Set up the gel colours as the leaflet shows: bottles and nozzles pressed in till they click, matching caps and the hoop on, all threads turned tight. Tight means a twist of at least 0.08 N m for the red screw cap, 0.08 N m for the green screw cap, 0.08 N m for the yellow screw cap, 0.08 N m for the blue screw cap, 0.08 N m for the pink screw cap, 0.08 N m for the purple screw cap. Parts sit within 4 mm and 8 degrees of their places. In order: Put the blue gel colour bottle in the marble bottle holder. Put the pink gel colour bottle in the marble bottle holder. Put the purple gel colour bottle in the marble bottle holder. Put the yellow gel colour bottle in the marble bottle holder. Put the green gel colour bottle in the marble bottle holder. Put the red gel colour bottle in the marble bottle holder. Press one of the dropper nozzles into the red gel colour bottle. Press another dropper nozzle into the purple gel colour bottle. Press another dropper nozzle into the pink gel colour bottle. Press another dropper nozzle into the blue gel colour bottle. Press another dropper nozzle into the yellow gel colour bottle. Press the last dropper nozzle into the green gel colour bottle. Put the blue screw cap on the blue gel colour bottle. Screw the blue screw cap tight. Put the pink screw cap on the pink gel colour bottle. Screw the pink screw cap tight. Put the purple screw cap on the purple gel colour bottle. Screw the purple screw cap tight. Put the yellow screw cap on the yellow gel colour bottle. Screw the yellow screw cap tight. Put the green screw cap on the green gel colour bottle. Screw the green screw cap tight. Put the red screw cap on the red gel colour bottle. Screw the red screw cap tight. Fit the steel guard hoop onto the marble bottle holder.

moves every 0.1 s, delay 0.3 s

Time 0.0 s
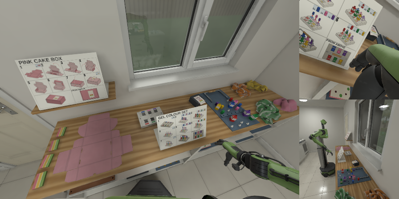C546 R608666294500600500504500600096t515488623i521606624m504606625r487607622e622562223 E501546

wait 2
Ri501500500r500489501
Ri502500500m501500500r500458494
Ri502500500m502500500r502437467
Rm502500500r503449447
Rr502477457
Rr501496479
Rr500499493
Rt500501500i501498501m500499500r500500495
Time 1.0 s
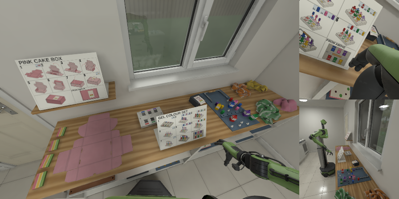C546 R608666294500600500504500600096t515488623i523606624m506606625r490540580e622562223 E501546

R493502494499500501500t500509501i500488501m500491500
R482506485499500502500t500511501i500486501m500488500r500501498
R471510475498500503500t500515501i500488500m500488500
R462512466497500504500t500512500i500490499m500488500
R457511461497500505500t500513500i500489500m500488500
